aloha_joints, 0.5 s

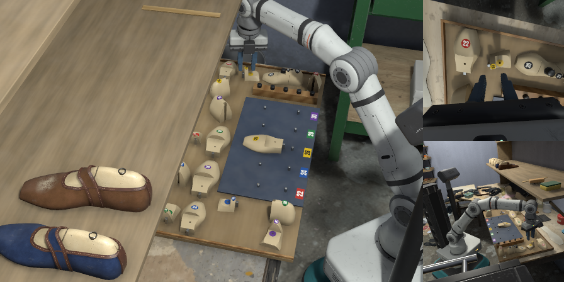R joints -16 37 55 0 88 -140, 678 175 73, 0 0 -100, -41 -91 0, 28. Torso joints 38. Base. Camera -676 995 1293, 64 -33 -70, -46 -89 0
[-0.276, 0.647, 0.961, 0.004, 1.536, -2.440, 0.25, 0.038, 0.000, 0.000, 0.000]

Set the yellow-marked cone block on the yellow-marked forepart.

[-0.260, 0.708, 0.856, 0.005, 1.572, -2.508, 0.25, 0.038, 0.000, 0.000, 0.000]
